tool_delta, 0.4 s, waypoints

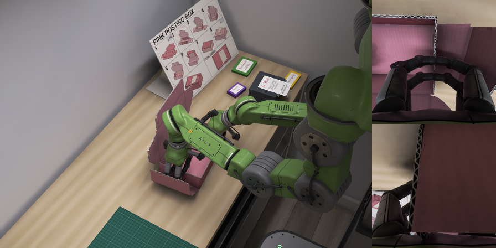R 48 1258 1111, -60 74 30, -44 2 -90, 13, tips 18 -14 127, 18 15 127, -18 12 126, -18 -14 127. L -28 1228 903, 1 100 0, -42 0 -91, 0, tips 18 7 129, 18 -3 128, -18 -5 129, -18 5 128. Base. Camera 1287, 0 74 67, 100 0 0

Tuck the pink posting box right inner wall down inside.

R511493510501494499487t500502499i500494498m500495497r500508496 L502501508500501500501t500484487i500524481m500524481r500477483 B500500500
